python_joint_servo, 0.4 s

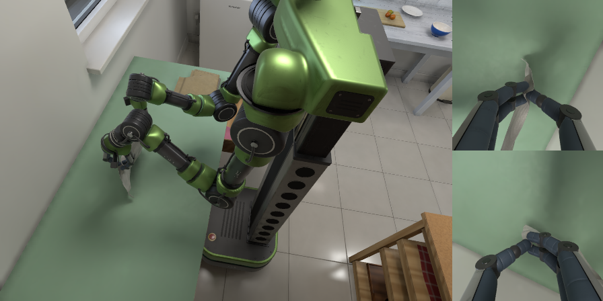R joints -31 16 110 -43 -111 -120, 509 -51 359, 1 0 -100, -63 77 -1, 0, tips 0 -3 141, 12 7 145, -12 6 144. L joints -12 3 127 -16 -87 -163, 509 169 362, 9 2 -100, 98 19 9, 0, tips 0 6 142, 12 -6 145, -12 -6 145. Torso joints 657. Base. Camera 147 617 1190, 1 -58 -82, -98 -15 9
right.servo_j([-0.533, 0.281, 1.918, -0.753, -1.939, -2.097])
right.gripper.move(0.000)
right.move_thumb(0.000, -0.003, 0.141)
right.move_index(0.012, 0.007, 0.145)
right.move_middle(-0.012, 0.006, 0.144)
left.servo_j([-0.207, 0.053, 2.211, -0.284, -1.517, -2.837])
left.gripper.move(0.000)
left.move_thumb(0.000, 0.006, 0.142)
left.move_index(0.012, -0.006, 0.145)
left.move_middle(-0.012, -0.006, 0.145)
torso.move(0.657)
base.move(0.000, 0.000, 0.000)

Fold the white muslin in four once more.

right.servo_j([-0.597, 0.144, 2.022, -0.759, -1.936, -2.063])
right.move_thumb(0.000, 0.007, 0.136)
right.move_index(0.012, -0.004, 0.139)
right.move_middle(-0.012, -0.004, 0.139)
left.servo_j([-0.246, -0.127, 2.305, -0.318, -1.410, -2.788])
left.move_thumb(0.000, -0.006, 0.136)
left.move_index(0.012, 0.005, 0.139)
left.move_middle(-0.012, 0.004, 0.140)
